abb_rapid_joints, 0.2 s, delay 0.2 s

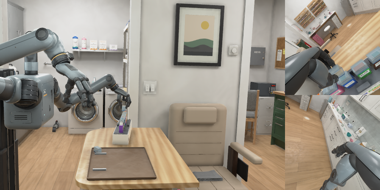R joints 94 145 -69 121 -81 81 -147, 349 -453 1260, 0 1 -100, 83 -56 0, 96, tips 17 -13 122, 29 106 123, 6 107 125, -18 107 121. L joints 2 58 31 96 65 -82 -15, 502 599 1066, 7 2 -100, -99 8 -7, 17, tips 16 -29 123, 25 -63 125, 6 -63 124, -14 -43 57. Torso joints 696. Base. Camera 520 -1507 1424, 5 99 -13, 100 -5 3
T_ROB_R: MoveAbsJ [93.5,145.0,-69.0,120.8,-80.9,80.9,-147.0], vmax, fine, tool0;
T_ROB_R: g_MoveTo 96.0;
T_ROB_R: Set_thumb [16.9,-12.7,121.9];
T_ROB_R: Set_index [29.1,106.0,123.5];
T_ROB_R: Set_middle [5.6,107.0,124.6];
T_ROB_R: Set_ring [-18.0,106.8,121.1];
T_ROB_L: MoveAbsJ [2.3,57.6,31.0,96.2,65.3,-81.7,-15.0], vmax, fine, tool0;
T_ROB_L: g_MoveTo 17.5;
T_ROB_L: Set_thumb [15.9,-28.8,123.1];
T_ROB_L: Set_index [24.9,-62.7,124.7];
T_ROB_L: Set_middle [5.6,-62.9,124.2];
T_ROB_L: Set_ring [-13.6,-42.9,56.9];
Set_torso [695.8];
Set_base [0.0,0.0,0.0];

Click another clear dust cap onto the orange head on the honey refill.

T_ROB_R: MoveAbsJ [93.5,145.1,-69.1,120.8,-80.9,80.9,-147.1], vmax, fine, tool0;
T_ROB_R: Set_thumb [16.8,-12.7,121.9];
T_ROB_L: MoveAbsJ [15.8,65.5,25.6,65.9,69.8,-78.6,-33.7], vmax, fine, tool0;
T_ROB_L: g_MoveTo 2.7;
T_ROB_L: Set_thumb [21.6,-65.0,107.1];
T_ROB_L: Set_index [23.0,-43.6,117.2];
T_ROB_L: Set_middle [5.6,-45.4,115.8];
T_ROB_L: Set_ring [-13.5,-43.0,56.9];
